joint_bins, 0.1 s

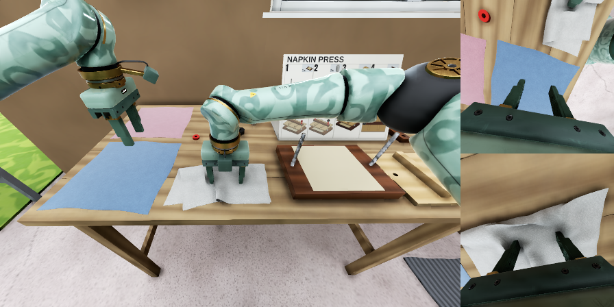R joints 125 11 -106 92 -102 93 -128, 530 -7 15, -1 0 -100, -5 -100 0, 72. L joints 119 39 -77 89 152 -140 14, 583 225 140, 0 0 -100, -100 2 0, 49. Torso joints 143. Base. Head -3 41. Camera 247 -4 360, 75 -4 -66, -5 -100 0

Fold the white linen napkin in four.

131 128 129 127 129 132 132 164 131 126 123 129 125 136 126 114 127 128 128 128 128 128
